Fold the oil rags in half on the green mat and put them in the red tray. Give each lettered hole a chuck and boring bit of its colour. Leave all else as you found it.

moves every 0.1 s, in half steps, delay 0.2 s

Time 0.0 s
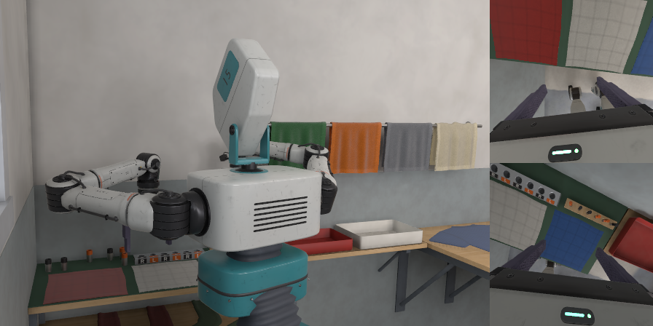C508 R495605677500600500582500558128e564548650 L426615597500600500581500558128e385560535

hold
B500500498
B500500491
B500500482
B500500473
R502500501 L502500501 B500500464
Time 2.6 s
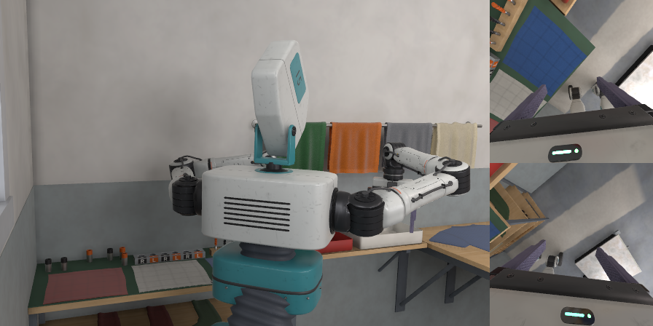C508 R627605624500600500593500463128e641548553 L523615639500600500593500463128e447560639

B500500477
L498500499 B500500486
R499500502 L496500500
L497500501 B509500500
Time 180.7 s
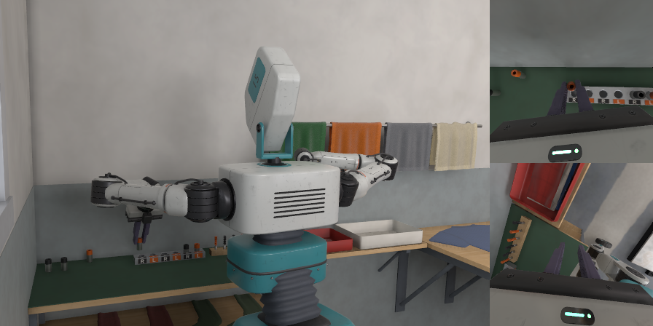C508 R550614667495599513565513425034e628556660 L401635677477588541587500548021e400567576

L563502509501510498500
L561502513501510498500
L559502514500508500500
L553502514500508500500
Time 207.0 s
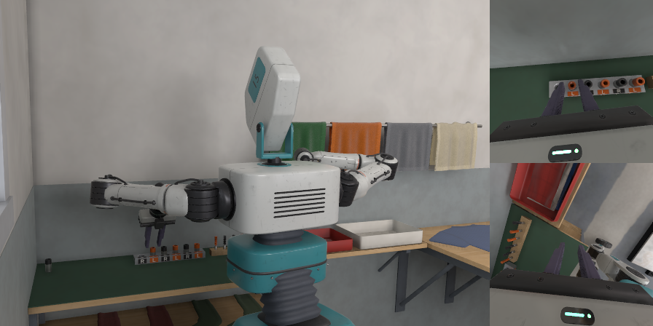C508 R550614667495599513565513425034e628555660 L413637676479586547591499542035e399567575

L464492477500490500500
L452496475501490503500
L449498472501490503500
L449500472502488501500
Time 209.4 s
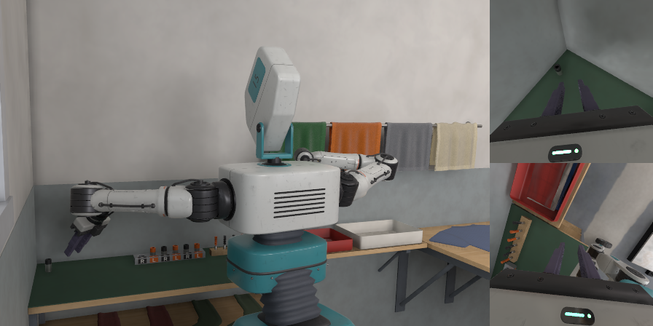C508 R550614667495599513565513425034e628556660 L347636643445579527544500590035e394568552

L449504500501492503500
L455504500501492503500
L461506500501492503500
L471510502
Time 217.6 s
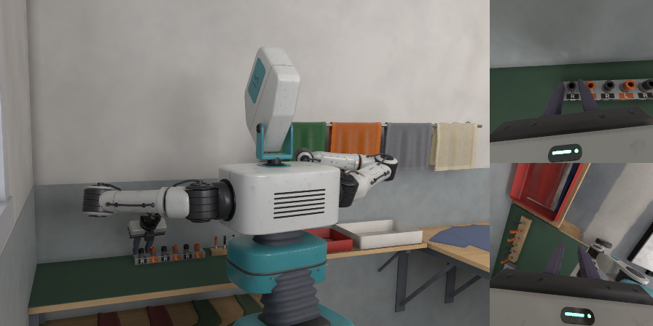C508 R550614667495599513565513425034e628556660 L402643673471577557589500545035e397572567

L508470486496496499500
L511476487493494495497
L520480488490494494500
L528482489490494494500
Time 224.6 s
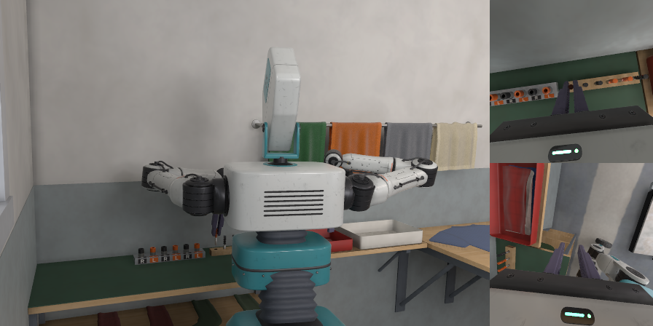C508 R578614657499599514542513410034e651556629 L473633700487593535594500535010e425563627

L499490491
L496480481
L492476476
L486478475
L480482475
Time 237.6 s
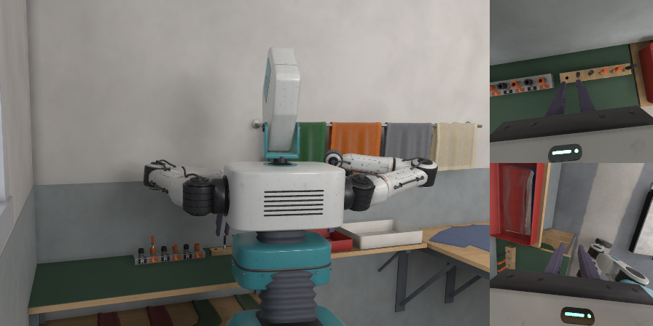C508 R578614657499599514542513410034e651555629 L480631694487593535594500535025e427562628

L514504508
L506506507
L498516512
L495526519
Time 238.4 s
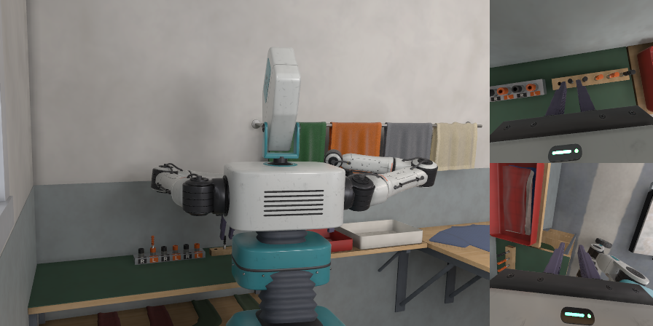C508 R578614657499599514542513410034e651555629 L483637700487593535594500535025e432566631

L496512509
hold
hold
L500500500500500500475
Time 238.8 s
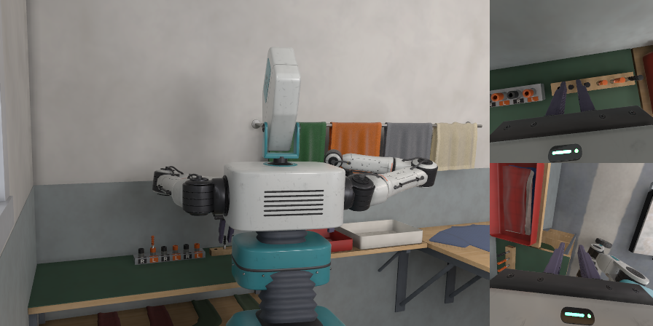C508 R578614657499599514542513410034e651555629 L482641703487593535594500535025e434568632

hold
hold
hold
hold
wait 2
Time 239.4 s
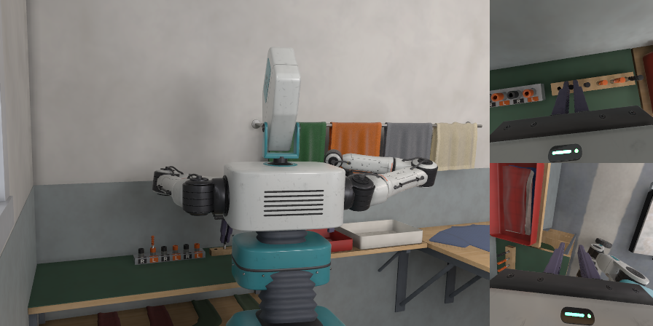C508 R578614657499599514542513410034e651555629 L482641703487593535594500535010e434568632

hold
L500486500
L500474500
L500470500
L501470498
L500470494
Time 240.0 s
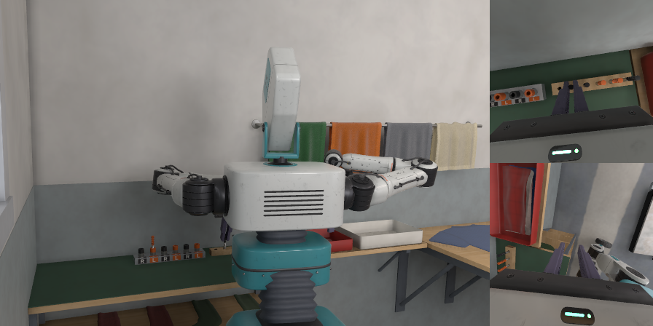C508 R578614657499599514542513410034e651555629 L482639703487593535594500535010e433567632

L499470485
L499472474
L497476469
L488480470
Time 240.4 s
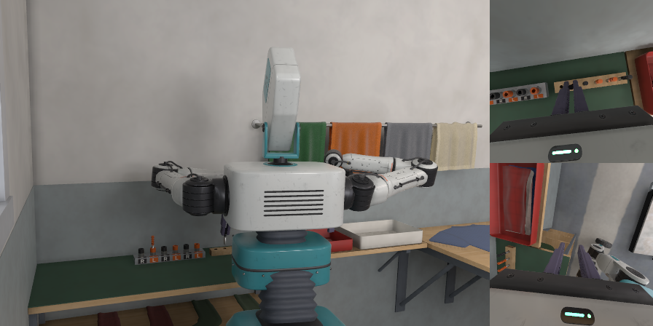C508 R578614657499599514542513410034e651555629 L482632701487593535594500535010e432563631

L478484474
L469488475
L458490475
L453494478
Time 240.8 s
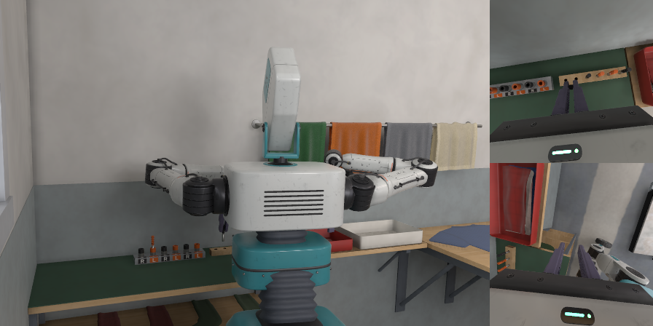C508 R578614657499599514542513410034e651555629 L480627695487593535594500535010e427561628

L453498482
L453500484
L451500483
L449498482
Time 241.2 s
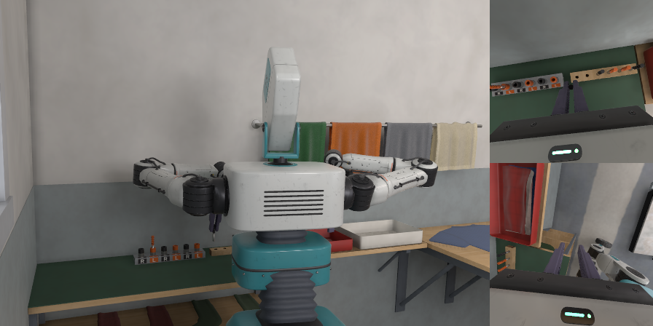C508 R578614657499599514542513410034e651556629 L470626690487593535594500535010e418560621

L447498482
L447500482
L445500481
L446500479
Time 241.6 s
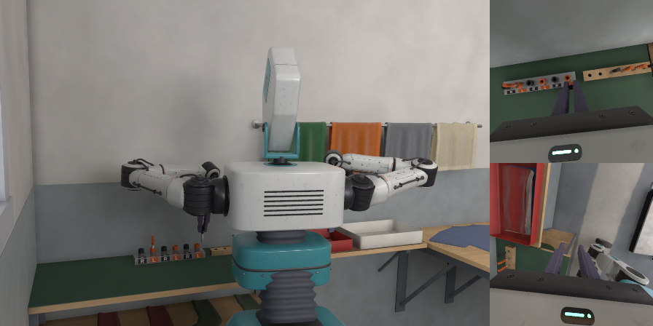C508 R578614657499599514542513410034e651556629 L459626686487593535594500535010e410561613

L446498479
L445500481
L445500481
L447500482
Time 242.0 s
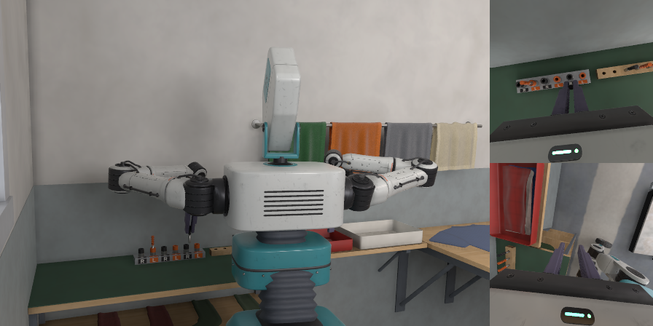C508 R578614657499599514542513410034e651556629 L447626681487593535594500535010e403561604

L447498482
L449500482e482496459
L449500482
L451500483
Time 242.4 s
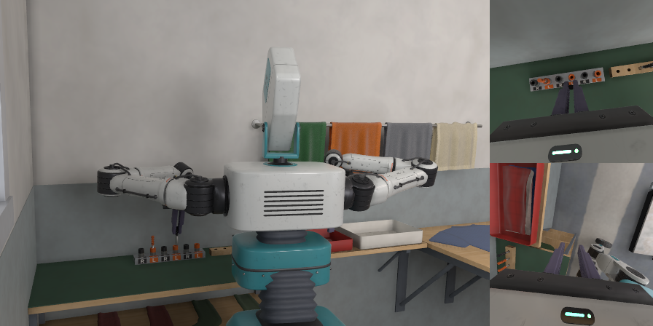C508 R578614657499599514542513410034e651556629 L435625677487593535594500534010e397562594

L453500484
L456500485
L458500486
L460500487
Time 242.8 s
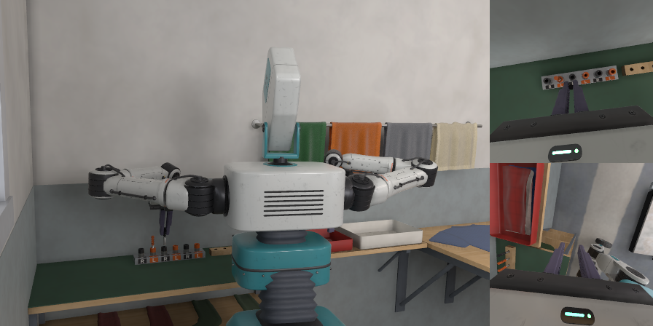C508 R578614657499599514542513410034e651556629 L425626674487593535594500535010e394562585

L462500488
L464500488
L466500489
L467500498
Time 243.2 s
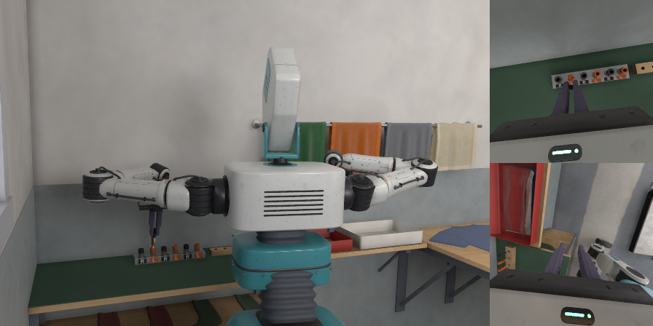C508 R578614657499599514542513410034e651556629 L415626670487593535594500535010e392563578

L466500506
L469500514
L474500518
L481506521
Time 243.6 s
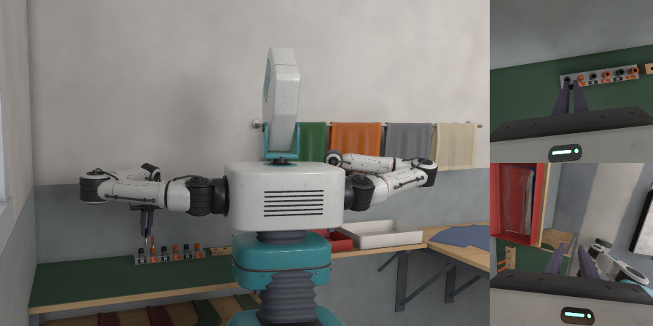C508 R578614657499599514542513410034e651556629 L407626669487593535594500535010e392564575

L488510519
L494508510
hold
hold
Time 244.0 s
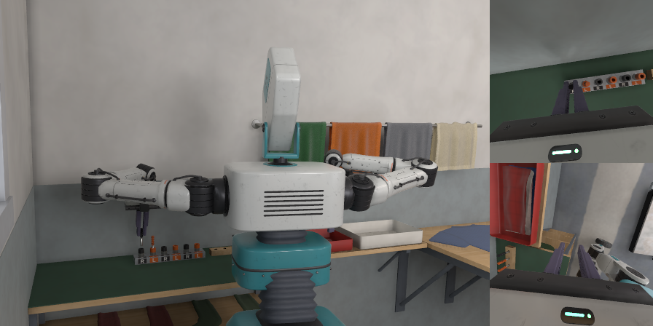C508 R578614657499599514542513410034e651556629 L403627673487593535594500535010e392564577

L500502500
L500506500
L501508498500502500500
L501508498
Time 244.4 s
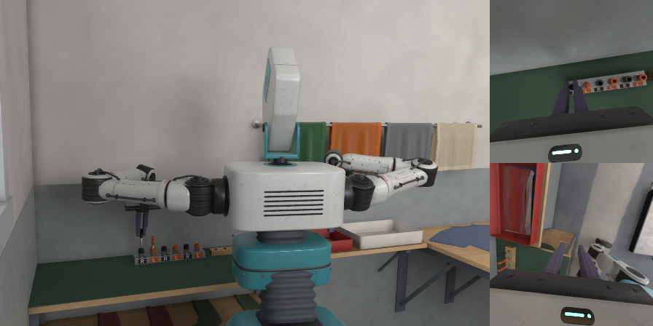C508 R578614657499599514542513410034e651556629 L402628674487593535594500535010e392564578

L501508498
L501510498
L500510500
L500510500
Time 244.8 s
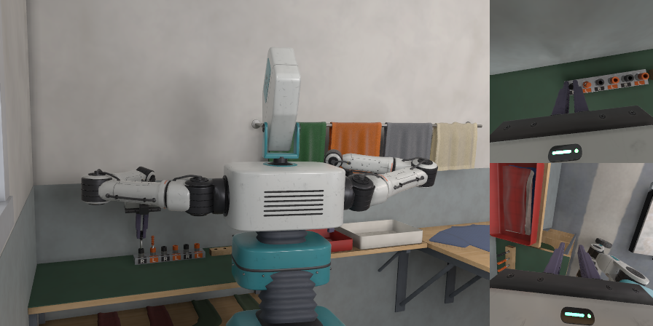C508 R578614657499599514542513410034e651556629 L403630674487593535594500534010e392565577

L500510500
L500512500
L500512500
L500512500
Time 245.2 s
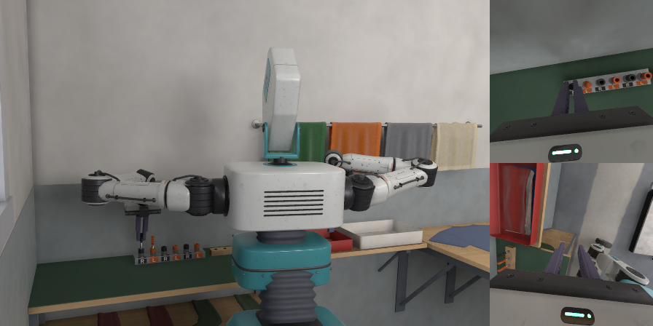C508 R578614657499599514542513410034e651556629 L402632674487593535594500534010e392565577

L500510500
L500510500
L500508500
L500508500
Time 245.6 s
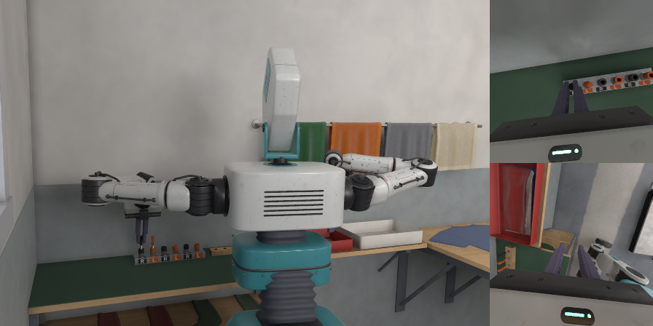C508 R578614657499599514542513410034e651556629 L402634674487593535594500534010e392566577

L500508500
L500510500
hold
hold
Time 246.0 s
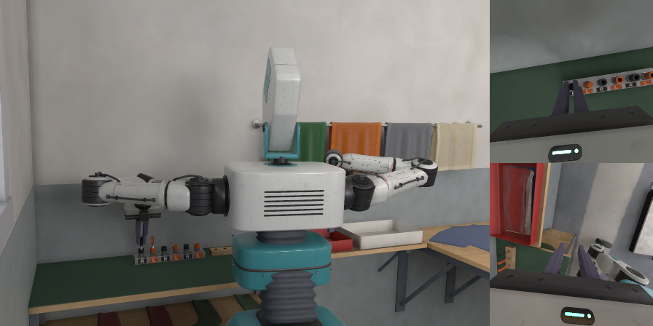C508 R578614657499599514542513410034e651555629 L402635674487593535594500534010e392566577

L500506500
L500502500500500500515
hold
hold
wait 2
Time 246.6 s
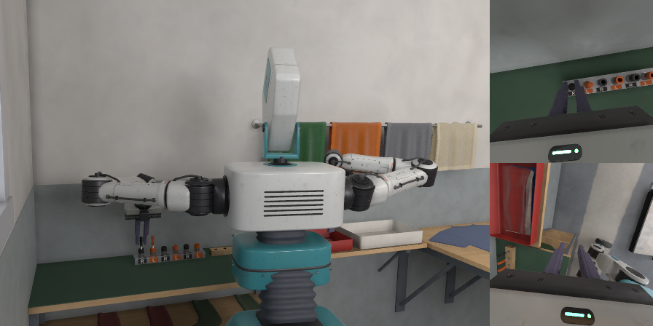C508 R578614657499599514542513410034e651556629 L403635674487593535594500534025e392566578

hold
hold
hold
hold
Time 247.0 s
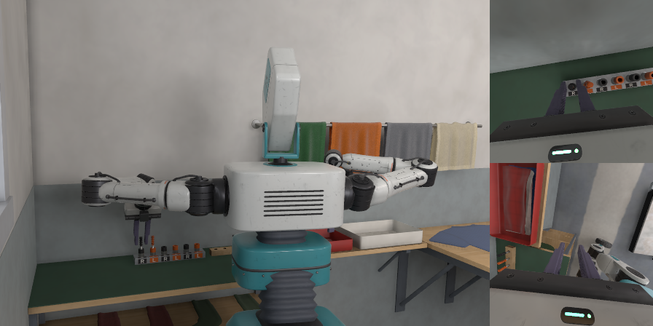C508 R578614657499599514542513410034e651556629 L402636674487593535594500534025e392566577

L501498496
L506492485
L507486475
L509484471
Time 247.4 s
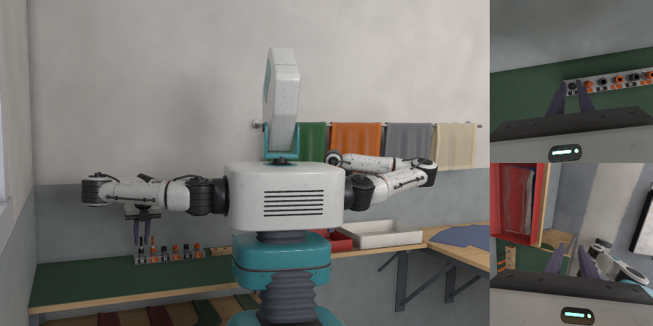C508 R578614657499599514542513410034e651556629 L403635673487593535594500534025e392566577

L511486472
L511488476
L513488483
L526490495
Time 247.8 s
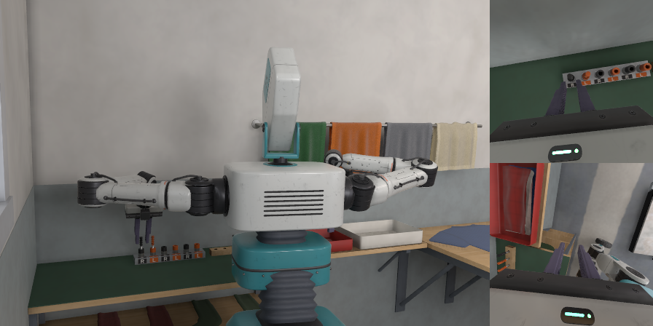C508 R578614657499599514542513410034e651556629 L405632667487593536594500534025e391566572

L540492502e504490519
L548496510e506492530
L548498514e506496534
L549500517e507496537
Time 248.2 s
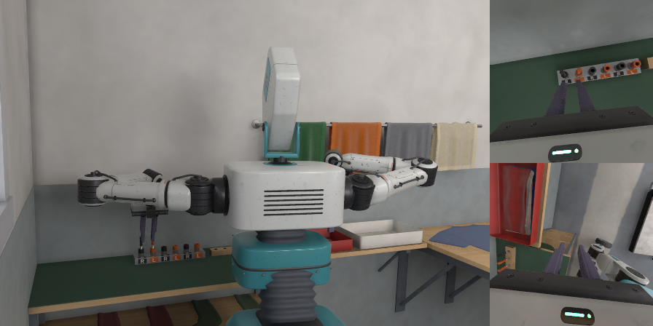C508 R578614657499599514542513410034e651555629 L412630666487593535594500534025e391565572

L550500519
L555500519
L560500521
L564500523
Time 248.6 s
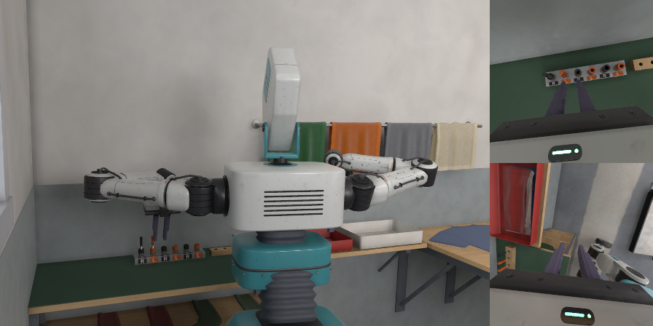C508 R578614657499599514542513410034e651555629 L421630670487593535594500534025e393564581

L565502525
L567502526
L570500525
L572500525e535494560
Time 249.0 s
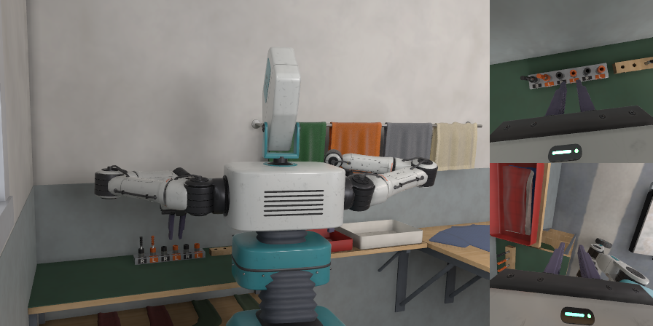C508 R578614657499599514542513410034e651555629 L437630675487593535594500534025e397563593

L574502526e537494559
L574502526e542496559
L574500526e548496559
L571500527
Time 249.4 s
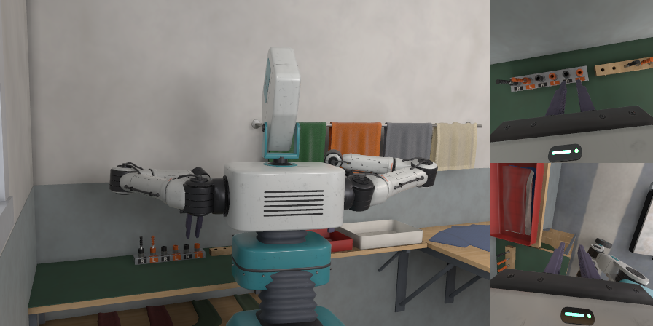C508 R578614657499599514542513410034e651556629 L453630681487593535594501534025e404563606

L569502527
L567502526
L563502524
L560500523
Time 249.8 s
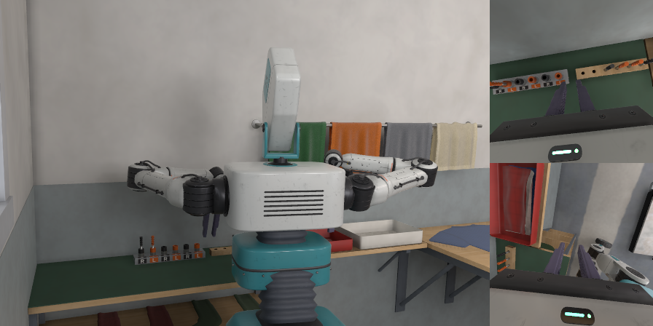C508 R578614657499599514542513410034e651556629 L469631687487593535594501534025e415562619

L556502522
L550502519
L545502517
L538502517
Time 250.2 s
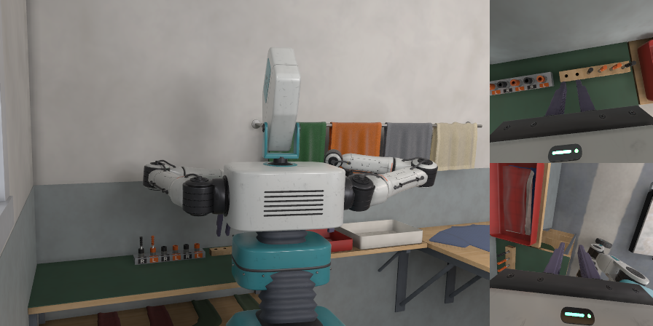C508 R578614657499599514542513410034e651556629 L482631693487593535594501534025e426563628

L535502515
L529502513
L522504510
L516504508
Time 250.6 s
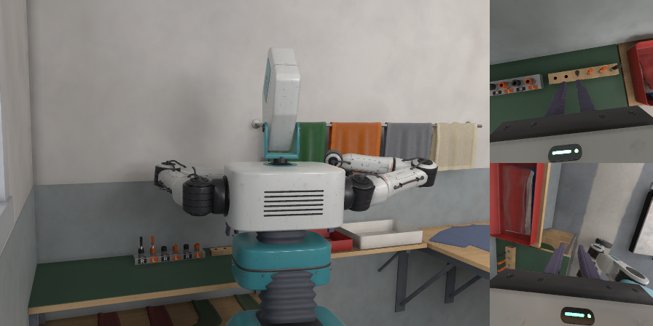C508 R578614657499599514542513410034e651556629 L490631696487593535594500534025e435563632

L512504507
L509504505
L502506507
L494514515
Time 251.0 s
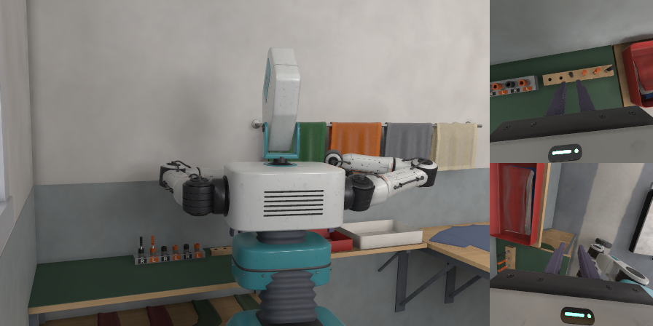C508 R578614657499599514542513410034e651556629 L494632698487593535594500534025e439564634

L491524522
L493528525
L493528523
L494526521
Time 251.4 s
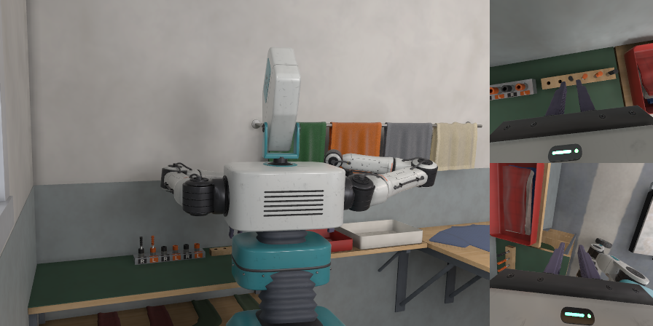C508 R578614657499599514542513410034e651556629 L492636702487593535594500534025e440565635

L494520517
L496512509
hold
hold
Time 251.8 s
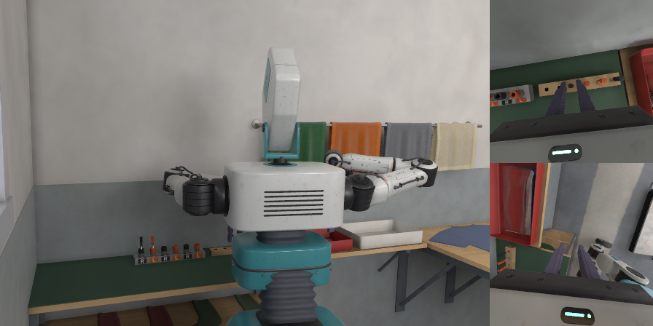C508 R578614657499599514542513410034e651556629 L491641706487593535594500534025e442569635

hold
L498498499500498500475
hold
L500500500
hold
